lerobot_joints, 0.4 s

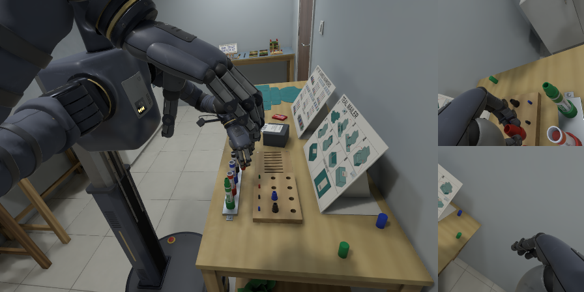R joints 102 84 -58 119 -89 98 -146, 410 -380 519, 0 0 -100, 100 0 0, 96, tips 15 -12 123, 21 106 124, 4 106 125, -13 107 122, -28 104 102. L joints 28 35 -53 125 38 -69 6, 408 36 156, 8 -2 -100, -53 85 -6, 10, tips 15 -35 124, 23 -58 125, 7 -61 126, -10 -41 57, -22 -41 52. Torso joints 779. Base. Camera 475 -653 657, -17 84 -52, 98 12 -13
{"right_j1.pos": 102.2, "right_j2.pos": 83.8, "right_j3.pos": -58.0, "right_j4.pos": 118.7, "right_j5.pos": -88.7, "right_j6.pos": 97.8, "right_j7.pos": -145.8, "right_grip.pos": 100, "right_thumb_x.pos": 15.0, "right_thumb_y.pos": -12.0, "right_thumb_z.pos": 123.1, "right_index_x.pos": 21.1, "right_index_y.pos": 105.6, "right_index_z.pos": 124.2, "right_middle_x.pos": 4.0, "right_middle_y.pos": 106.3, "right_middle_z.pos": 125.3, "right_ring_x.pos": -12.5, "right_ring_y.pos": 106.7, "right_ring_z.pos": 121.6, "right_little_x.pos": -28.1, "right_little_y.pos": 104.4, "right_little_z.pos": 102.2, "left_j1.pos": 28.3, "left_j2.pos": 35.0, "left_j3.pos": -52.7, "left_j4.pos": 124.9, "left_j5.pos": 38.1, "left_j6.pos": -68.9, "left_j7.pos": 6.4, "left_grip.pos": 10, "left_thumb_x.pos": 14.8, "left_thumb_y.pos": -34.5, "left_thumb_z.pos": 123.7, "left_index_x.pos": 23.1, "left_index_y.pos": -58.1, "left_index_z.pos": 125.2, "left_middle_x.pos": 6.7, "left_middle_y.pos": -61.0, "left_middle_z.pos": 125.9, "left_ring_x.pos": -9.7, "left_ring_y.pos": -41.0, "left_ring_z.pos": 57.4, "left_little_x.pos": -21.6, "left_little_y.pos": -41.1, "left_little_z.pos": 52.2, "t1.pos": 778.9, "forward.pos": 0.0, "left.pos": 0.0, "turn_left.pos": 0.0}

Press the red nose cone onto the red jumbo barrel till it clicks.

{"right_j1.pos": 102.2, "right_j2.pos": 83.8, "right_j3.pos": -58.0, "right_j4.pos": 118.6, "right_j5.pos": -88.7, "right_j6.pos": 97.7, "right_j7.pos": -145.8, "right_grip.pos": 100, "right_thumb_x.pos": 14.9, "right_thumb_y.pos": -12.0, "right_thumb_z.pos": 123.1, "right_index_x.pos": 21.1, "right_index_y.pos": 105.6, "right_index_z.pos": 124.3, "right_middle_x.pos": 3.9, "right_middle_y.pos": 106.3, "right_middle_z.pos": 125.3, "right_ring_x.pos": -12.6, "right_ring_y.pos": 106.7, "right_ring_z.pos": 121.6, "right_little_x.pos": -28.2, "right_little_y.pos": 104.3, "right_little_z.pos": 102.2, "left_j1.pos": 24.1, "left_j2.pos": 36.9, "left_j3.pos": -54.9, "left_j4.pos": 132.3, "left_j5.pos": 34.1, "left_j6.pos": -69.1, "left_j7.pos": 7.5, "left_grip.pos": 0, "left_thumb_x.pos": 17.6, "left_thumb_y.pos": -49.1, "left_thumb_z.pos": 119.2, "left_index_x.pos": 21.9, "left_index_y.pos": -51.0, "left_index_z.pos": 122.5, "left_middle_x.pos": 6.0, "left_middle_y.pos": -51.3, "left_middle_z.pos": 121.3, "left_ring_x.pos": -10.6, "left_ring_y.pos": -42.4, "left_ring_z.pos": 55.9, "left_little_x.pos": -21.3, "left_little_y.pos": -41.3, "left_little_z.pos": 51.4, "t1.pos": 778.9, "forward.pos": -0.1, "left.pos": 0.0, "turn_left.pos": 0.0}
